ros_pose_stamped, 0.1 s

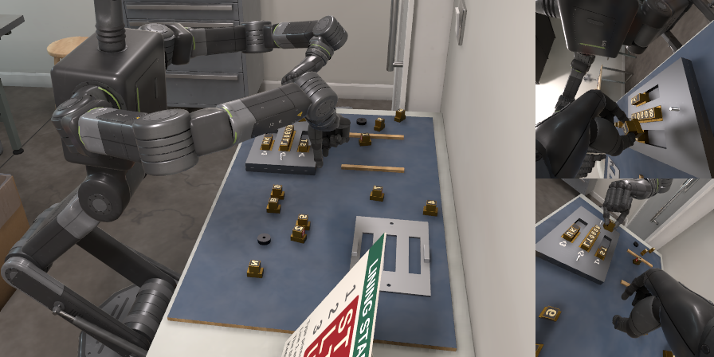R 526 -98 988, 2 0 -100, 18 98 0, 18, tips 15 24 124, 16 69 126, 7 44 74, -10 40 66, -21 39 60. L 443 128 981, 18 -56 -81, 87 48 -14, 7, tips 16 -31 124, 16 -61 126, 6 -45 63, -10 -43 56, -22 -42 50. Base. Camera 639 -1217 1670, -18 82 -55, 98 18 -5
right_pose: {position: {x: 0.5261, y: -0.0982, z: 0.9875}, orientation: {x: 0.092, y: 0.996, z: -0.002, w: 0.009}}
right_gripper: {position: 0.0177}
right_thumb: {thumb_x: 0.0152, thumb_y: 0.0238, thumb_z: 0.1245}
right_index: {index_x: 0.0155, index_y: 0.0694, index_z: 0.1258}
right_middle: {middle_x: 0.0066, middle_y: 0.0436, middle_z: 0.0745}
right_ring: {ring_x: -0.0100, ring_y: 0.0405, ring_z: 0.0655}
right_little: {little_x: -0.0211, little_y: 0.0394, little_z: 0.0595}
left_pose: {position: {x: 0.4432, y: 0.1277, z: 0.9814}, orientation: {x: 0.463, y: 0.830, z: -0.213, w: 0.227}}
left_gripper: {position: 0.0070}
left_thumb: {thumb_x: 0.0156, thumb_y: -0.0306, thumb_z: 0.1244}
left_index: {index_x: 0.0162, index_y: -0.0606, index_z: 0.1256}
left_middle: {middle_x: 0.0064, middle_y: -0.0448, middle_z: 0.0632}
left_ring: {ring_x: -0.0100, ring_y: -0.0430, ring_z: 0.0559}
left_little: {little_x: -0.0218, little_y: -0.0418, little_z: 0.0504}
base: {forward: 0.0000, left: 0.0000, turn_left: 0.000}

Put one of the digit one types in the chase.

right_pose: {position: {x: 0.5397, y: -0.1308, z: 0.9877}, orientation: {x: 0.264, y: 0.964, z: -0.003, w: 0.002}}
right_gripper: {position: 0.0180}
right_thumb: {thumb_x: 0.0152, thumb_y: 0.0240, thumb_z: 0.1245}
right_index: {index_x: 0.0156, index_y: 0.0684, index_z: 0.1257}
right_middle: {middle_x: 0.0066, middle_y: 0.0437, middle_z: 0.0747}
right_ring: {ring_x: -0.0100, ring_y: 0.0403, ring_z: 0.0655}
right_little: {little_x: -0.0207, little_y: 0.0395, little_z: 0.0597}
left_pose: {position: {x: 0.3919, y: 0.1130, z: 0.9790}, orientation: {x: 0.591, y: 0.742, z: -0.263, w: 0.179}}
left_gripper: {position: 0.0000}
left_thumb: {thumb_x: 0.0169, thumb_y: -0.0434, thumb_z: 0.1208}
left_index: {index_x: 0.0176, index_y: -0.0495, index_z: 0.1220}
left_middle: {middle_x: 0.0063, middle_y: -0.0448, middle_z: 0.0632}
left_ring: {ring_x: -0.0102, ring_y: -0.0432, ring_z: 0.0558}
left_little: {little_x: -0.0215, little_y: -0.0418, little_z: 0.0503}
